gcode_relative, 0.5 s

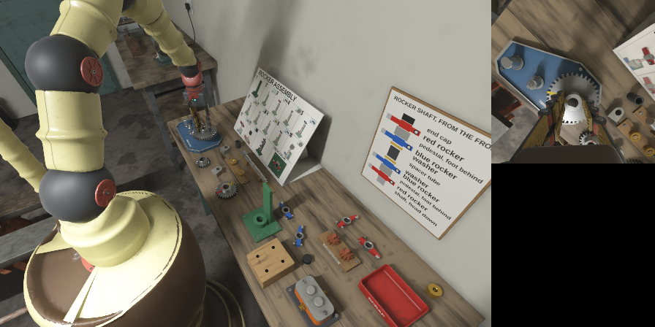R 542 342 78, 0 0 -100, 52 -86 0, 34. Base. Camera 59 -480 750, 46 54 -70, 71 -70 -7

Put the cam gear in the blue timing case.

G91 G1 X0.0 Y0.1 Z-11.1 A0.0 B0.0 C0.0 S22.2
